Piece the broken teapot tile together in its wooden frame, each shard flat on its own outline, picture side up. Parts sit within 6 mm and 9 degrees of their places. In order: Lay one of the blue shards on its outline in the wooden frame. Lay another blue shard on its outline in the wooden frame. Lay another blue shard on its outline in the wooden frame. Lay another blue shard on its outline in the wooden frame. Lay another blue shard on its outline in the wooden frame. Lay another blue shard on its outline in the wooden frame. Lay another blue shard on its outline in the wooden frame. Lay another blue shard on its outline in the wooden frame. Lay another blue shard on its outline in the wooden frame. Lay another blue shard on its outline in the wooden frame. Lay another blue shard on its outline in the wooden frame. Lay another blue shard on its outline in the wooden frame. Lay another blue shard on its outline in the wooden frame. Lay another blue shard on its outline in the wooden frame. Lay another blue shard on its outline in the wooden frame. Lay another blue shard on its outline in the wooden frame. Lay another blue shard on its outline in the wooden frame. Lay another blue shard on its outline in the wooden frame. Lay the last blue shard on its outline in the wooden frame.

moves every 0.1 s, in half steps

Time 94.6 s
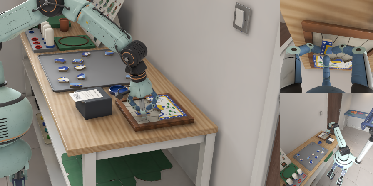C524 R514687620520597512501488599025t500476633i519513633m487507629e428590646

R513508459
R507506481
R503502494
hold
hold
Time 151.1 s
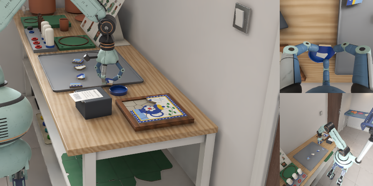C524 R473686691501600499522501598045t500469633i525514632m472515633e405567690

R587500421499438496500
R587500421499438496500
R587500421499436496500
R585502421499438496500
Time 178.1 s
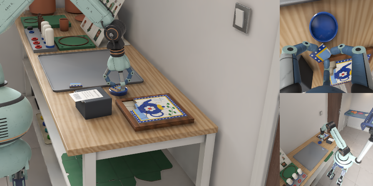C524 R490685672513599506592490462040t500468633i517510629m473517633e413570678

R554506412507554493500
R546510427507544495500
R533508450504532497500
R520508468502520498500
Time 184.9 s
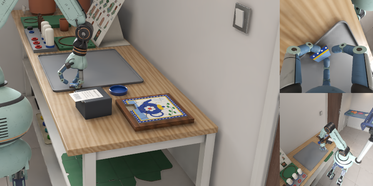C524 R433694695476597495436488576034t500475633i520512633m477514633e396563696

Rt500503497i496498497m506495496
Rt500505497i496498497m507495496
R500496500t500506497i496497497m507495496
R500492500i497498499m506494497
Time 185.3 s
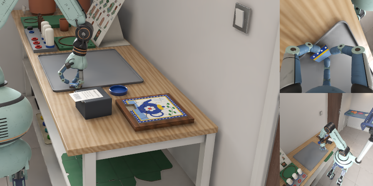C524 R433694695476597495436488576031t500474632i517510630m479515633e396563696

R500488500
R500484500m505492497
R510480499500504500500
R525478497500510498500
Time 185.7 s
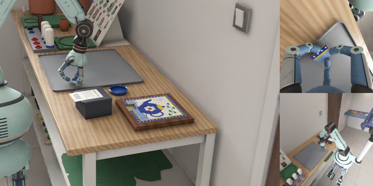C524 R434690695476597495437488577029t500475633i515508629m480515633e394561695

R549476494499522496500
R572476489499532496500
R597482483499542496500
R616490475499552494500m505491496
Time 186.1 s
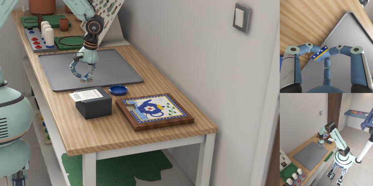C524 R449685693479598500456491589029t500475633i514508629m480515633e400563692

R622496466499558494500
R617500457501560494500
R608502444503562496500
R602500431502562498500
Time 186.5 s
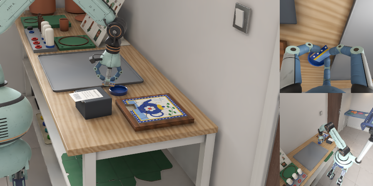C524 R475685684483598509500491600029t500475633i514508629m479515633e414572683

R594500418502562498500
R581502406502562498500
R562502395504558501500
R549504392504552501500m504491496
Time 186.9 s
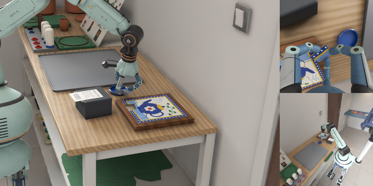C524 R491685667488598516540490591029t500475633i514508629m479515633e425582668

R533508404504544501500
R520510426504532503500
R511508449502520502500
R506508469500510500500
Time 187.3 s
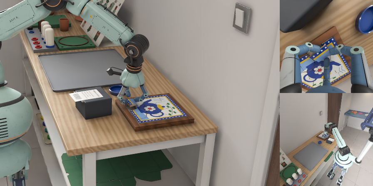C524 R498687647492597522566488574029t500474633i514508629m478514633e428588656

R502504486
hold
R500500500
R500500500500502500500
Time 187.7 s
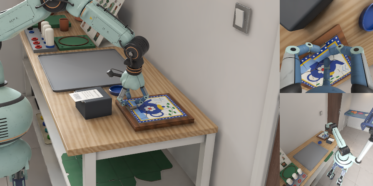C524 R499688645493597522567488573029t500474633i514508629m478514633e428588655

hold
hold
R500504498498504500500
R502508498498508500500
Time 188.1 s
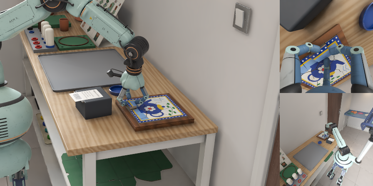C524 R499688645493597522568488572029t500474633i514508629m478514633e428588655

R502510498500508500500
R500510500
R500508500500500500500
R500506500
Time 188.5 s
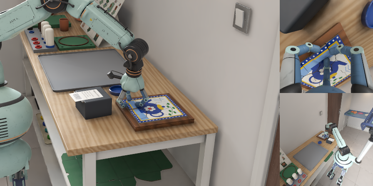C524 R499690645494597522571489569029t500474633i514508629m478514633e429589655

hold
hold
Rt500504498m504494497
R500498500t500501499m501498499
R500496500t500499500i501501500m499501500
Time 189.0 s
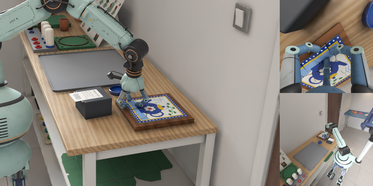C524 R499690645494597522571489570030t500474633i514508629m478514633e429589655

R500492500t500497500i503502500m497502500
R500488500t500494500i505503500m495503500
R500484500t500495500i509505502m496502500
R500478502t500498500i508505503m498500500
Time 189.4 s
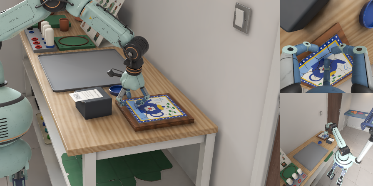C524 R499687645494597522571489570041t500469633i520512630m474516633e428588655

R497470506498498500500i507504503
R496450512
R495428520498496498500
R492408533496490497500m500500499
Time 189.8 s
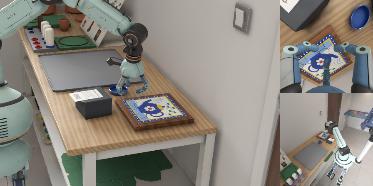C524 R498675648495598520569489572044t500469633i525515632m474516633e424582658

R487402553493486495500
R483422580489480494500
R479450600487474494500
R477474614487470492500
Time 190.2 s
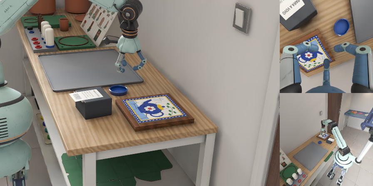C524 R495660663496599512558492581044t500469633i526515633m474516632e415571670

R475490612487472492500
R479498596487476494500
R484500575490480497500
R489500549494486499500
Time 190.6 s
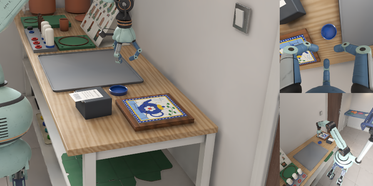C524 R490659685500600502540498592044t500469633i526515633m474516632e408567683

R494500527496492499500
R498500512
hold
hold
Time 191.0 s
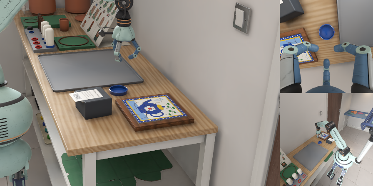C524 R490659688500600500538500593044t500469633i526515633m474516632e407567685

hold
hold
hold
hold
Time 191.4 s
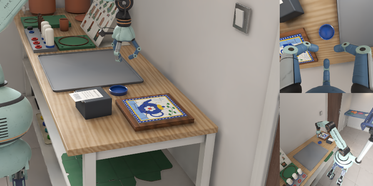C524 R490659688500600501538499593044t500469633i526515633m474516632e407567685

hold
hold
hold
hold
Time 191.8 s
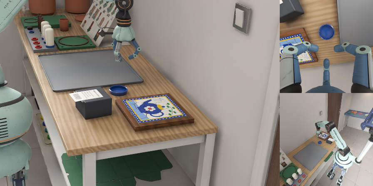C524 R490659688500600501538499593044t500469633i526515633m474516632e407567685

done
